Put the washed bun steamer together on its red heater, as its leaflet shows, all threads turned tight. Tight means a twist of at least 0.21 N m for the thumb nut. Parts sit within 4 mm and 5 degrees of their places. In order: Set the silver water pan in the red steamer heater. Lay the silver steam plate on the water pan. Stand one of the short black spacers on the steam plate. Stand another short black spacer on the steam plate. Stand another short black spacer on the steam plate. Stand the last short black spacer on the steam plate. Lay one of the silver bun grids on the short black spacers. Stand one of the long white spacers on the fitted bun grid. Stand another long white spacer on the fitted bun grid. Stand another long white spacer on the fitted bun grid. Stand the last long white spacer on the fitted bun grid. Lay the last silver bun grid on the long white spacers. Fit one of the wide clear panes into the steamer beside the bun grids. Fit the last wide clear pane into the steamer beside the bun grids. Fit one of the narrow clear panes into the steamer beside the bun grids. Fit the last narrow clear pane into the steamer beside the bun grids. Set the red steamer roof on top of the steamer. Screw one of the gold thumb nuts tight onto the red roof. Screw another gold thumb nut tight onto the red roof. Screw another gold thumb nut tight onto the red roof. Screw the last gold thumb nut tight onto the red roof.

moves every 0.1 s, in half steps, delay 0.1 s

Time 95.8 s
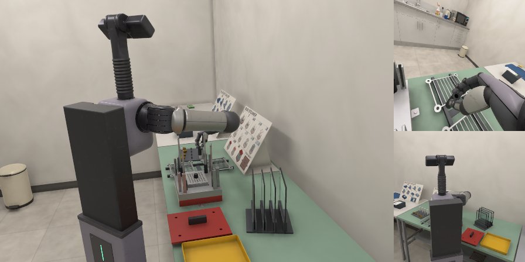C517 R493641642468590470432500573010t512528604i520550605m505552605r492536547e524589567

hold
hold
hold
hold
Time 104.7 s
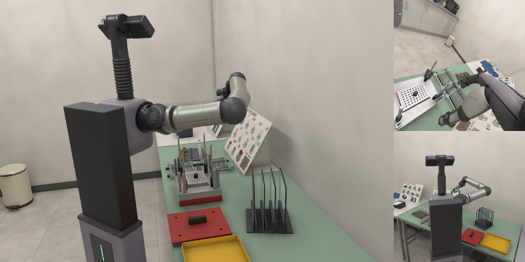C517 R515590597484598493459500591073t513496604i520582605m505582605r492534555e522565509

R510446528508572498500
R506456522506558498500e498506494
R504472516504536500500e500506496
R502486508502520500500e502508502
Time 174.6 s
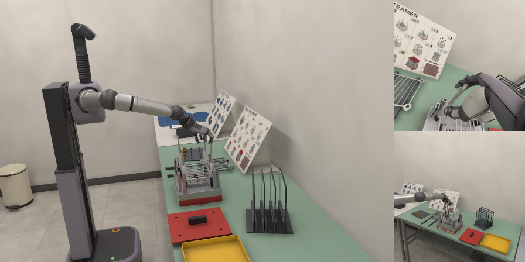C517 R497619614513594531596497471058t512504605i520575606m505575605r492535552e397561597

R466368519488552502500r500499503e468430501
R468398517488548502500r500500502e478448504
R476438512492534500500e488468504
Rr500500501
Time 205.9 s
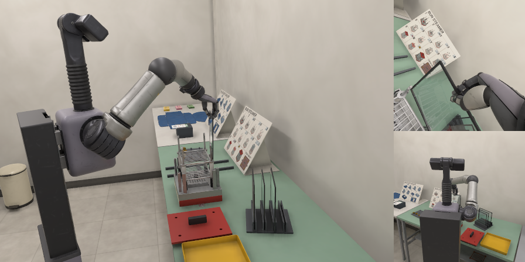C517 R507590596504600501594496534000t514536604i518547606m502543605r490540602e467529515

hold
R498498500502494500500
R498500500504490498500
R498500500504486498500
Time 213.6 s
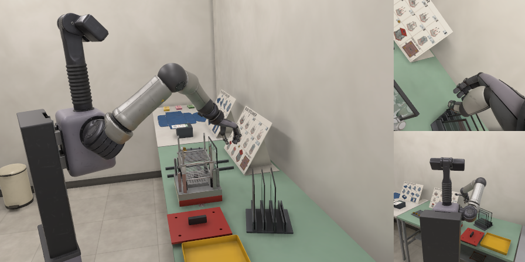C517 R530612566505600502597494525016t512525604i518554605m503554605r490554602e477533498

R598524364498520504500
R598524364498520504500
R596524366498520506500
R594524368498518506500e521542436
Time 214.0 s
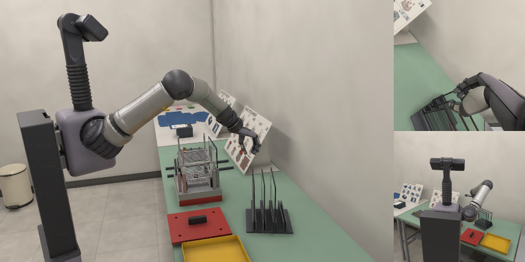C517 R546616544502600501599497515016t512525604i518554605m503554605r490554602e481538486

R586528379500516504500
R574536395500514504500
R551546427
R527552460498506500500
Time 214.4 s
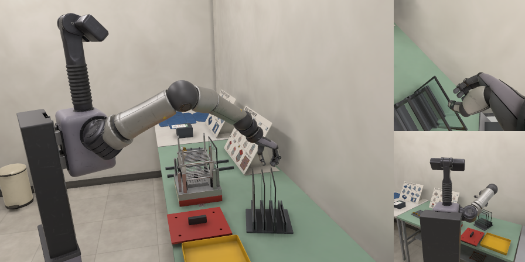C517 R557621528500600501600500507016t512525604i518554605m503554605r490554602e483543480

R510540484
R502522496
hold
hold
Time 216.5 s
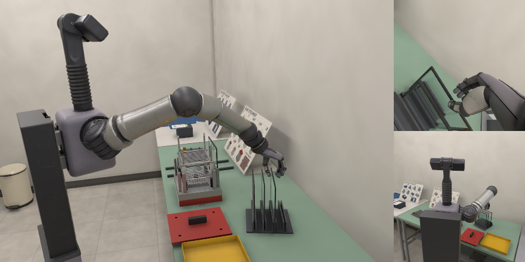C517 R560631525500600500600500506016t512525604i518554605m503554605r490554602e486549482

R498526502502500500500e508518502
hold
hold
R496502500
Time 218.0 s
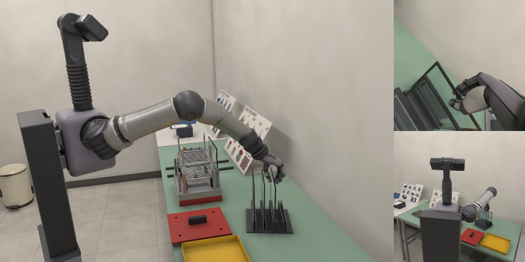C517 R560635525500600501600500506005t512530604i518548605m503547606r490547603e487551482

Rt500504500i500495500m500495500
Rt501507498i500496498m500498499r500496499
Rt503523489i499487493m501494496
Rt506536477i498480488m501490493
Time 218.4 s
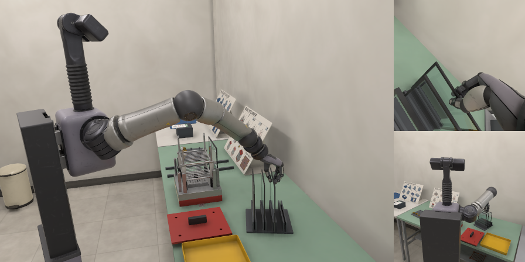C517 R560635525500600501600500506000t513531605i518545606m503543606r490541602e487551482

R498482502t506538473i498477486m501488492r501494497
R498452502t506537474i498476486r501493496
R498412502t505536475m500487493
R496374500m501488493e475452468
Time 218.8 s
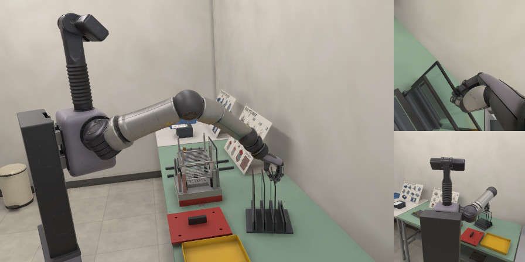C517 R560632525500600501600500506000t514534603i518545605m503543605r489541602e486548481

R496352500e471450464
R494344500e471454468
R496346500e472458474
R496350500500498500500e474462482
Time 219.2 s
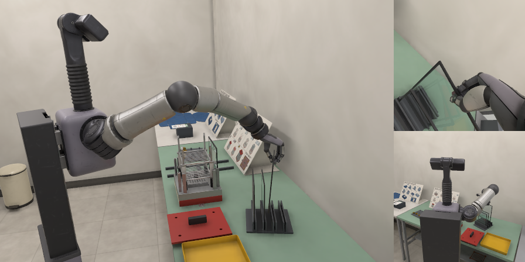C517 R560610525500600501600500505000t514535603i517546605m503542604r489538601e481541476

R496350500e476464490
R496352500e478468498
R492352504500498500500t503536475i498474485r502496499e480468506
R484354510498496500500e480468514
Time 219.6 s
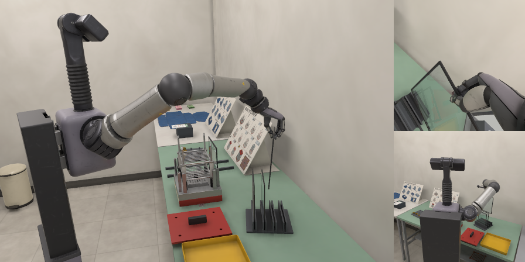C517 R560586524500600501600500506000t514535603i517546605m503542604r489538601e478535475

R466362523
R445374537500494500500
R421398553500492498500
R401426566500492498500
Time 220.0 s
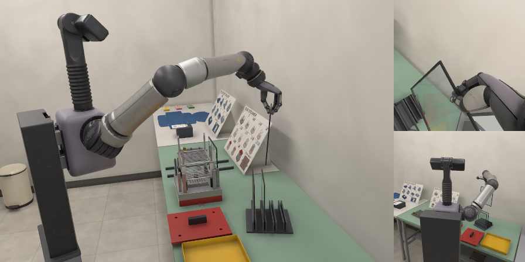C517 R555565528500600501600500509000t514535603i518546605m503542604r490539602e473529477

R389454574500492498500
R381476580500492498500e460462499
R379490582500490500500
R377496582500490500500
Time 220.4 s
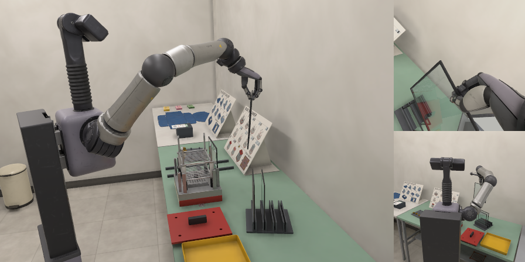C517 R538558540502600500599498513000t514535603i518546605m503542604r490539602e466522477

R377498582500490500500t502535476m501489494
R377498584500490498500
R377498584500490498500e462472529
R377498584500492498500e465474535
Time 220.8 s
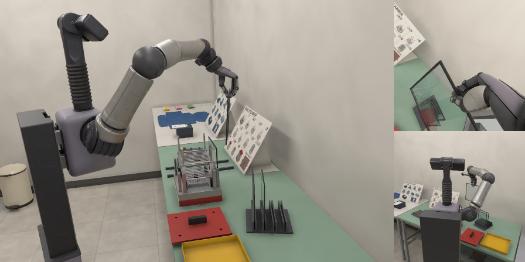C517 R519558553502600501598498519000t514535603i518546605m503542605r490539602e459516481

R379498582500492500500
R379498582500492500500
R379498584500490500500e477486546
R377498584500490500500e479490550
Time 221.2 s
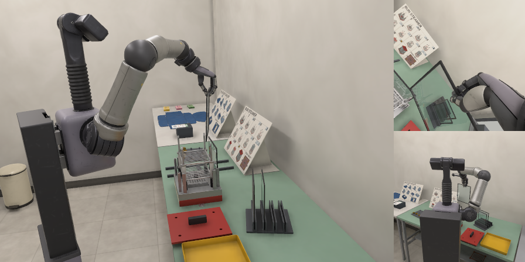C517 R502558564503600501597497523000t514535603i518546605m503542605r490539602e455513486

R377500584500490500500e479494554
R379500582502490498500e481496560
R381510580502490498500e481498562
R387530576e477500564
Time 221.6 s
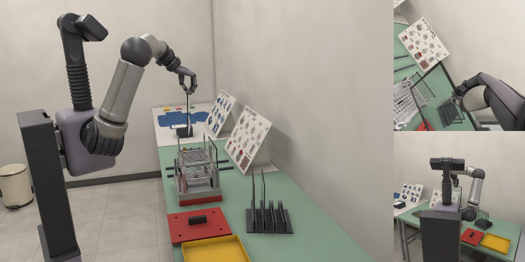C517 R481558579504600501596496529000t514535603i518546605m503542605r490539602e451512497

R409562562500492500500
R439596543t501535476i498474484
R466618523
R486622508500496500500e505512536
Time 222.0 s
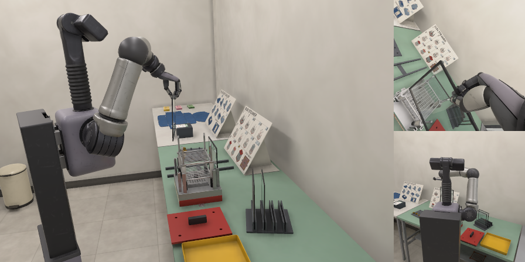C517 R467568589504600501595496532000t514535603i518546605m503542605r490539602e448512506

R494612502e509514532
R498594500
R498568500
R498540500
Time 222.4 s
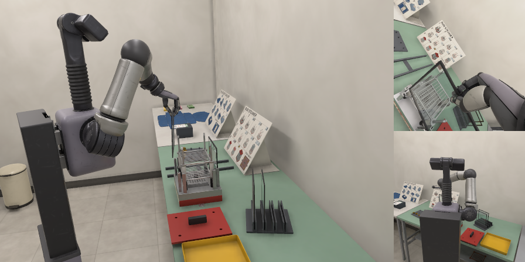C517 R466586589504600501594496534000t514535603i517546605m503542605r490539602e449514511

hold
hold
hold
hold
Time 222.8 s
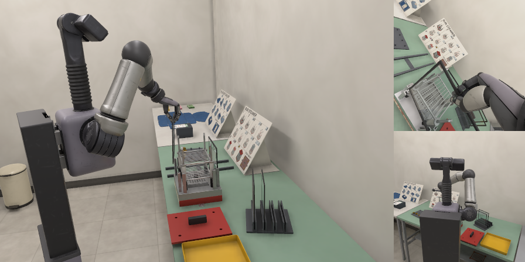C517 R466590589504600501594496534000t514535603i517546605m503542605r490539602e448515512

Rt500535477i498473484m502489493r500495497
hold
hold
R500498498
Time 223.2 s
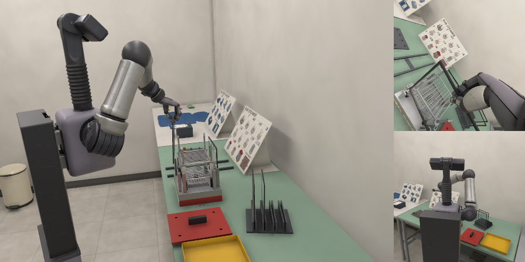C517 R466590589504600501594496534000t513534603i517546605m503542605r489538602e448515512

Rr501497499
hold
hold
hold
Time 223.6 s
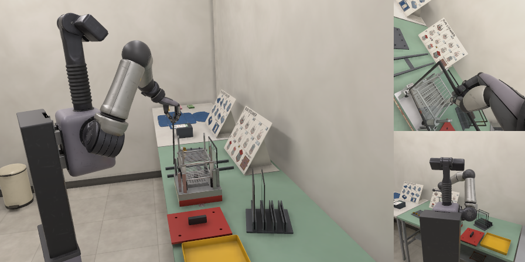C517 R466590589504600501594496534000t513534603i517545605m502542605r489539602e449515511

Re520508498
Re552524495
Re580544495
Re594560496
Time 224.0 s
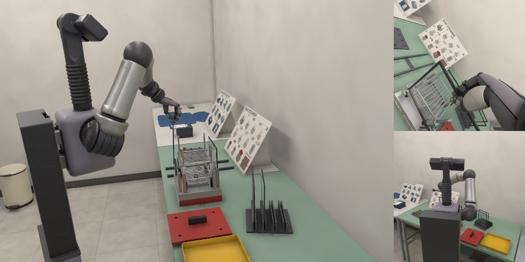C517 R466590589504600501594496534000t513534603i517545605m502542605r489539602e455518511

Re594570498
Re590578503
Re584586507
Re576592511
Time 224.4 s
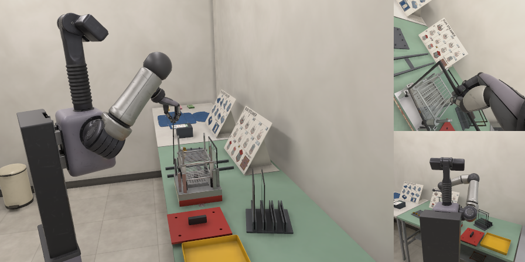C517 R466590589504600501594496534000t513534603i517545605m502542605r489539602e469529511

Re568598515
Re558602517
Re544594519
hold
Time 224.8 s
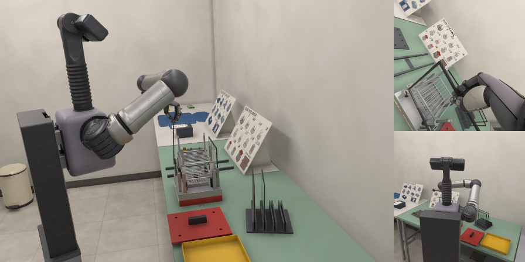C517 R466589589504600501594496534000t513534603i517545605m502542605r489539602e477541513

R498498500t500535477r502496498
hold
hold
Rm502489494r501493496
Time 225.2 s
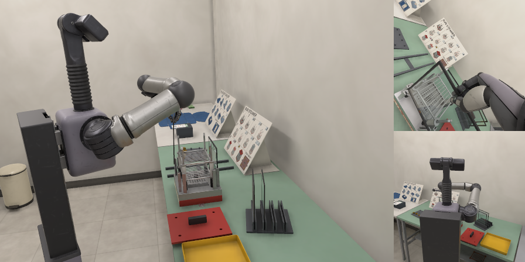C517 R466590589504600502594496534000t513534603i517545605m502542605r490539602e481549515

hold
hold
R498500500502496498500t499535477i498473483r502497498
R498504500502492496500
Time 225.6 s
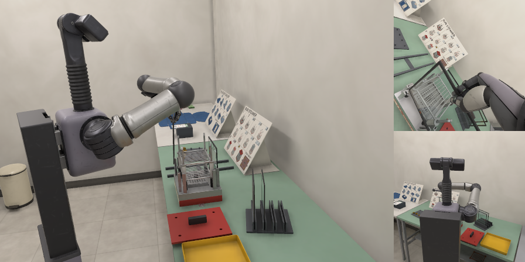C517 R466590589504600502594496534000t513534603i517545605m502542605r488538602e481549514

R500502500502488494500e500488488
R500498500502486494500m502489493r502492496
R500494500502488494500e496478486
R498494500
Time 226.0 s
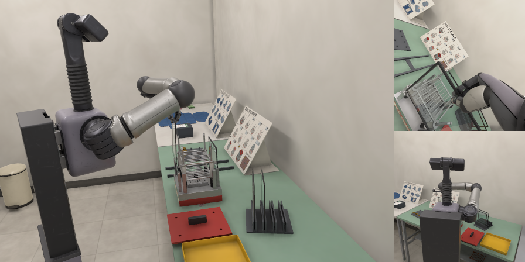C517 R467590589507600503592492539000t512534603i517545605m503542605r489540602e481547513

Rr502494497
Rr502495497
hold
hold
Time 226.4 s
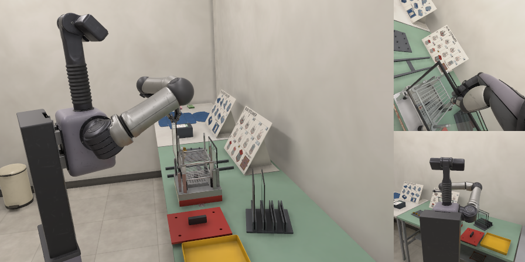C517 R467590589508600504591491541000t512534603i517545605m503542605r489540602e480546512

R498514500500502500500r502492496
R498532502
R498544502500502498500
R498546502500502498500r502495497
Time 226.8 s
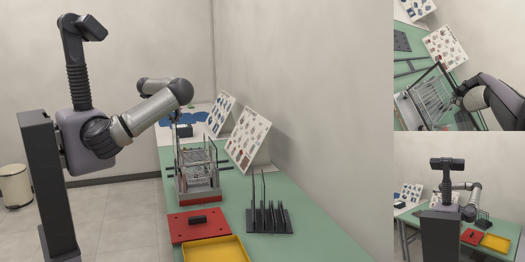C517 R467593589508600504591491541000t512534603i517545605m503542605r489539602e481547513

R496532500
hold
Rr502492496
hold
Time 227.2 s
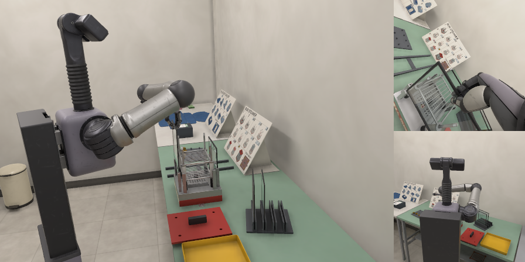C517 R467598589509600504591490540000t512534603i517545605m503542605r489540602e481548514

R498500500
Rr503495497
hold
hold
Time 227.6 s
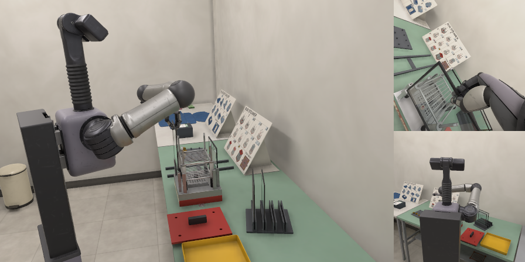C517 R467598589509600504591491540000t512534603i517545605m503542605r489539602e481548514

Rr502491495
R500498500
R500504500
R500512500m501490494r503495497e504512502
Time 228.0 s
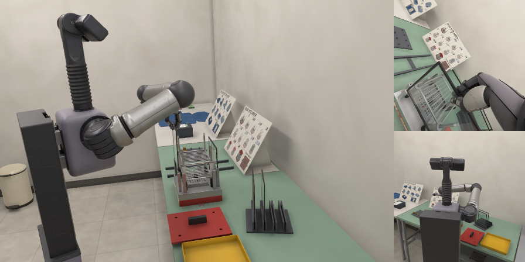C517 R467598589509600504591491540000t512534603i517545605m503542605r488539602e481548514

R498518500
R498518500
R498512500m498492495r503492496
Rm497492496r502491495
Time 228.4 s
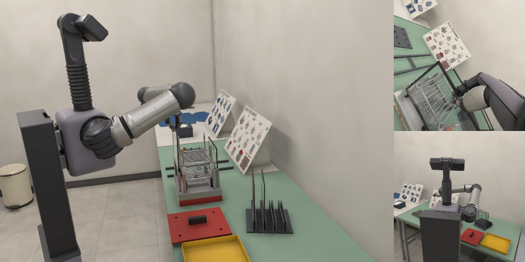C517 R467600589509600504591490540000t512534603i518545605m507543605r489540602e481550514

hold
R498502500m500490495
Rt500535478m501489494r504493496
hold
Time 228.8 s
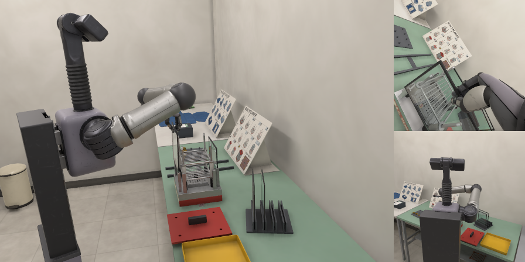C517 R467601589509600504591490540000t512534603i517545605m506543605r487540602e482550514

Rm498491495
Rr503491494
R498498502
R498488502
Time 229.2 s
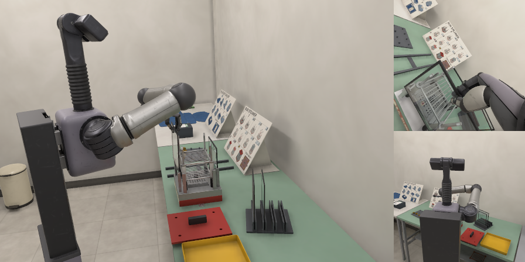C517 R467601589509600504591490540000t512534604i517545605m505543605r492540602e482550514

R498478502t501535477i498475484m499490494r498495496
R498470502
R498468500
R498474498
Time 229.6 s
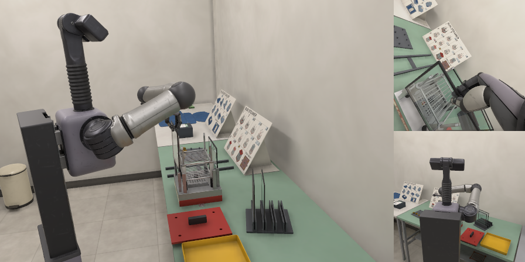C517 R467598589509600504591491540000t512534603i517545605m502543605r491541601e481548514

Rm503489494
hold
hold
hold
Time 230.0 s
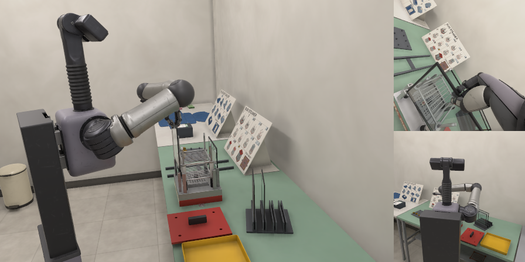C517 R467596589509600504591491540000t511534603i517545605m501542605r491541601e481547513

R498502500502504500500
R496506502502508500500
R496510502502510500500
R496510502502510500500
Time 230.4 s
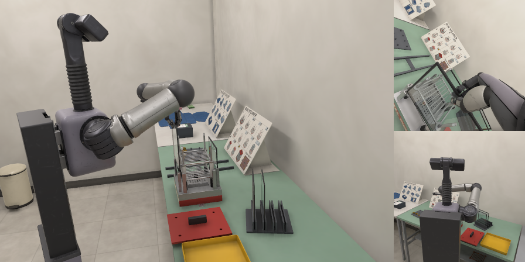C517 R467597589509600504592490538000t511534603i517545605m501542605r491541601e480548514

Ri498474484m503488493r500495497e502512508
hold
hold
R498500500m501489494
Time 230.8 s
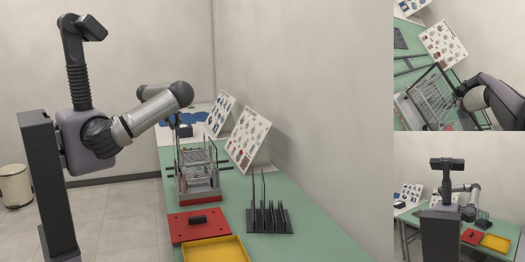C517 R467598589509600504593490534000t512534603i517545605m504543605r490541601e481549515

hold
hold
hold
R496498498500502500500
